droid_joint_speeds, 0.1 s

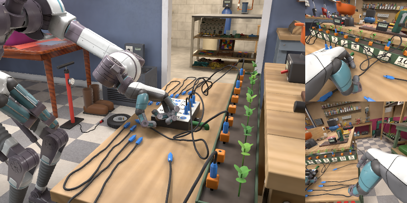R joints 21 82 23 105 99 -49 36, 700 -507 197, 18 62 -76, 97 -25 2, 50, tips 22 10 153, 21 107 155, 9 54 92. L joints 95 15 -72 99 8 -91 125, 830 -145 27, 45 -42 -78, -74 -68 -6, 17, tips 24 -32 133, 26 -84 135, 7 -56 93. Torso joints 285. Base. Camera 1085 -856 409, -35 86 -37, 93 37 0

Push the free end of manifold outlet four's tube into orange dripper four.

[0.00, -0.01, 0.02, 0.01, -0.01, -0.02, 0.01, 0.58, 0.000, 0.000, 0.000, 0.000, 0.000, 0.000, 0.000, 0.000, 0.000, 0.00, 0.00, 0.00, 0.01, 0.00, -0.01, 0.00, 0.87, 0.000, 0.000, 0.000, 0.000, 0.000, 0.000, 0.000, 0.000, 0.000, -0.002, 0.000, 0.000, 0.00]
